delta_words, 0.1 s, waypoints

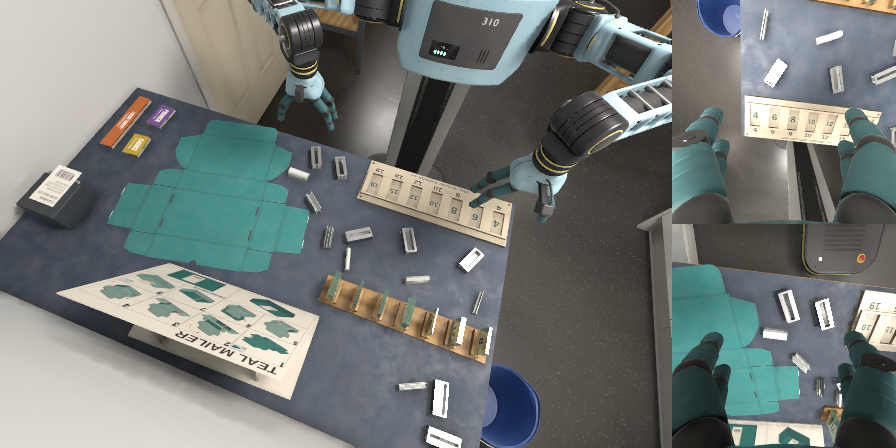R -61 627 608, 0 100 0, 97 0 -23, 112, tips 19 -66 131, 19 66 131, -19 66 131, -19 -66 131. L 358 565 323, 0 100 0, -97 0 23, 112, tips 19 66 131, 19 -66 131, -19 -66 131, -19 66 131. Base. Camera 830, 2 90 43, 100 -2 0

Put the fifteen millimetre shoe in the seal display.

R left 6 down 4 near 4 tipaway 0i500500500m500500500 L left 7 down 2 near 4 tipaway 0 B531473444
